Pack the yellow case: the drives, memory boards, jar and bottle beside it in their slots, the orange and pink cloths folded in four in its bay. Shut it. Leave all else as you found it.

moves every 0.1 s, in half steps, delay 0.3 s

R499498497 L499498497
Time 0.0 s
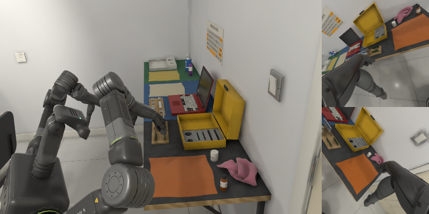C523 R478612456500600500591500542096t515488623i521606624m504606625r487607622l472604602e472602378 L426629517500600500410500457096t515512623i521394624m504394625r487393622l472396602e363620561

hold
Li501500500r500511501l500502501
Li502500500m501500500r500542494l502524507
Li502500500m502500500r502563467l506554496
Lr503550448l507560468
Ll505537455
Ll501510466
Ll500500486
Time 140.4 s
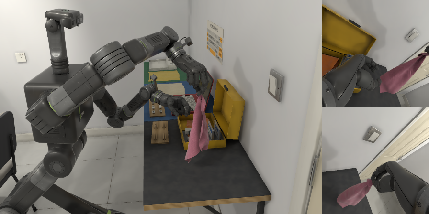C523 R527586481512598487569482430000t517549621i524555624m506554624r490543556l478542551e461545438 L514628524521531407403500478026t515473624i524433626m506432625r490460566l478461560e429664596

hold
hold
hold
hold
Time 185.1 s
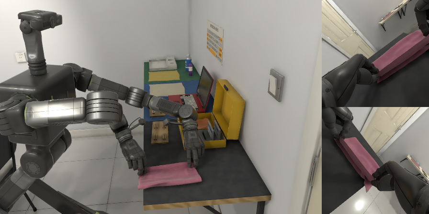C523 R469668477510599486553483417000t517544624i524554626m505546625r490543556l478542551e448580443 L520668485501595469494531595000t513461625i523453625m502451626r490457556l478458551e461625570

Rt498487501m501511501 Li500489498m501490500
R499498497500500500500t500495500m500503500r500500502l500500502 Lt500504500i500495499m500496500r500500502l500500502
Rt500499500l500500502 Li500499500
R498498499i500499500m500499500r500500502 Lr500500502l501500502
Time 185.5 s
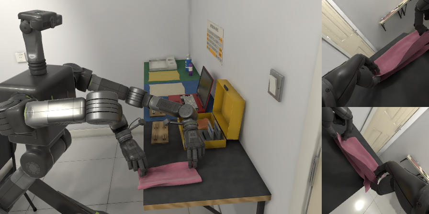C523 R469668477509599486553483417015t515532624i524563626m506562626r490541563l479539558e448580442 L521668485502595469494531595015t515468624i524439626m506438625r490459563l478461557e461625570

R499494504r500500502 Lt500499500i500501500m500501500r500500502
R499490508t500498500i500502500m500503500
R499480513500498500500t500492500i500509500m500508500 L497494503
R497472514501494498500t500487500i500514500m500513500 L497492507t500504500i500496500m500496500
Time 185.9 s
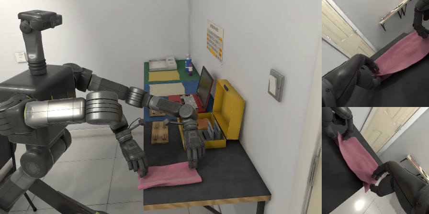C523 R469668477509599486553483417019t515530625i523563626m506564625r490541565l478539560e448580442 L521668485502595469494531595019t515470624i524436626m506436625r490459565l479461559e461625570

R497464507501488498500t500488500i500512500m500511500 L497482512t500510500i500491500m500490500e501490518
R501464498501480496500m500507500 L497474514498496499500t500514500i500486500m500486500e502490527
R506468485504466495500e483472452 L489464511496490499500
R510478474506454496500e475486419 L481466505496484499500
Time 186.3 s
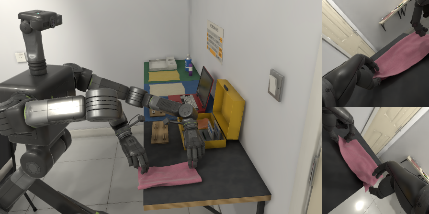C523 R469665479510599486555483419039t515520625i523574626m506574625r490541566l479539560e448578443 L521668486502595469494531595022t515472624i524434625m506435625r490460566l479461559e461625571

R514488465510444497500e463490394 L460470499495472496500
R517492457512438496500 L438480492491460494500
R513496462510442496500 L424490491489458496500e472522575
R510494470508452497500e443498406 L425490489486460497500e465534549
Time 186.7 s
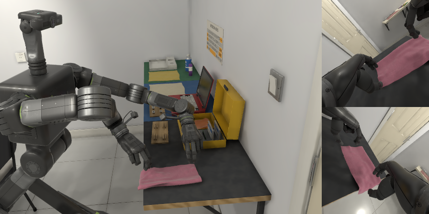C523 R471659477515599492573484434048t515515625i523578626m506578625r490541566l479539560e445573435 L519661488505595468487533594047t515484624i524422625m506422625r490460566l479461559e461623578

R510498476507458499500e443520410 L427496488488462497500e462552526
R513498473507460499500e435536405 L428500486489460496500e456568508
R515498469508456497500e422540404 L426498485490456494500e444590490
R515496469508452497500e416540410 L424498486490452494500
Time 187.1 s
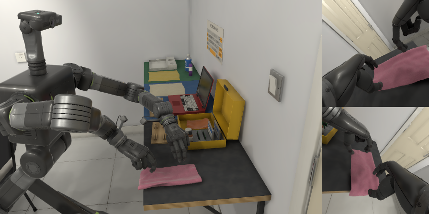C523 R474659470517598505592486464048t515515625i523578626m506578625r490541566l479539560e435571414 L505659486518592465463539584047t515484624i524422625m506422625r490460566l479461559e456627593

R510496470509450493500e413542422 L417500486488448493500
R505496472510448487500e408548428 L406498486486442492500
R497500475507452481500e415552442 L406500486486442492500
R491498485505464478500e430556459 L429496489490454494500
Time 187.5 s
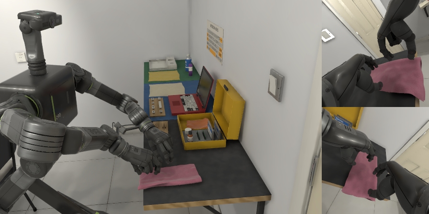C523 R477659465515598515599485494048t515515625i523578626m506578625r490541566l479539560e421578396 L491660483532588466442547567047t515484624i524422625m506422625r490460566l479461559e445643592

R484500496502476479500e437570468 L453500494495468496500
R484500502502482479500e431590472 L467500497497478497500
R484502502502484479500e428598480 L467502497496480499500
R482500501502486479500e429592489 L472500495496484499500
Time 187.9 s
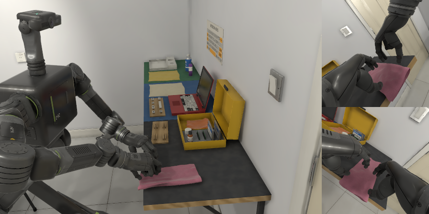C523 R476658461522595524594473521048t515515625i523578626m506578625r490541566l479539560e405587384 L476659480547584471426555539047t515484624i524422625m506422625r490460566l479461559e427662578

R480500501501488481500e432588498 L480500496498488499500
R482500501501490481500e435576502 L489498500
R484502502501490481500e441570508 L491502501500496500500
R486502503501490481500e444560510 L493500501498496499500
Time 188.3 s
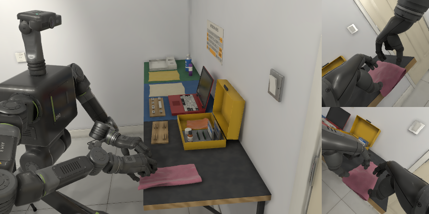C523 R473659461531591528587461531048t515515625i523578626m506578625r490541566l479539560e392605380 L470659480551582475423557529047t515484624i524422625m506422625r490460566l479461559e419667571

R485502500500490483500e448550511 L494500500498494499500
R485502500500492483500e452542511 L494498500
R487502501500492483500e459534511
Re473522508
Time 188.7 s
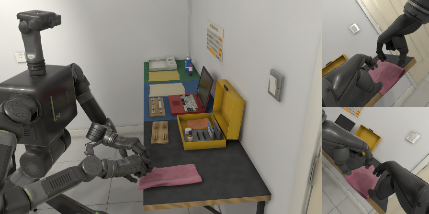C523 R470659461541586531579450536048t515515625i523578626m506578625r490541566l479539560e380619381 L468659479552582476422557525047t515484624i524422625m506422625r490460566l479461559e417667569

hold
hold
R500500500
hold
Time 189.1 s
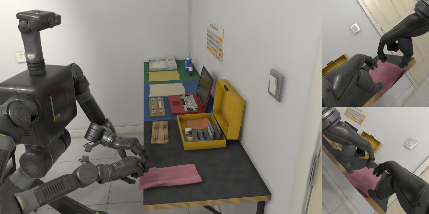C523 R468659461547582533572443540048t515515625i523578626m506578625r490541566l479539560e372625383 L468659479553582477422557524047t515484624i524422625m506422625r490460566l479461559e416668568

hold
hold
R501500503 L502498501
hold
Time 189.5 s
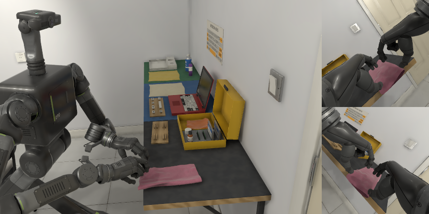C523 R468659461547582533572443539048t515515625i523578626m506578625r490541566l479539560e372625383 L468659479553582477422557524047t515484624i524422625m506422625r490460566l479461559e416667568

hold
R502498501 L502500501
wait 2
R501508503t500496500i500504500m500504500 L501506503t500505500i500495500m500495500
R500520504t500493500i500507500m500507500 L500518504t500507500i500493500m500492500
R502538505501500498500 L501538507
R502550505 L501552507
R502556505 L500558504
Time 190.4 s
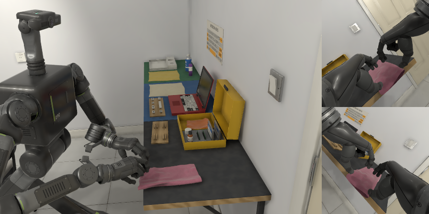C523 R469660461547582533572443539050t515514625i523579626m506579625r490541566l479539560e372626383 L468660479553582477422557524050t515485624i524421625m506421625r490460566l479461559e416667568

R500552504 L499554502
R501538503 L500540500
R502526501 L504526501
R511512500e503516510 L512510503
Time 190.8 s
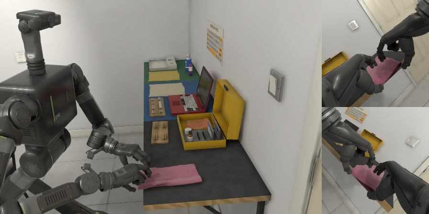C523 R469669462547582533572443539062t514509625i524585626m506585625r490541566l479539560e370633387 L468669480553582477422557524061t515491624i524415625m506414625r490460566l479461559e413668572

R518504503t501502500i500498500m500498500 L518504503t500499500i500502500m500502500
R523498503t501506500l500500499 L523498503
R521496502t500503500m500498500 L521498502t500496500i500503500
R514494503i500500499 L514494503t500498500i500501500
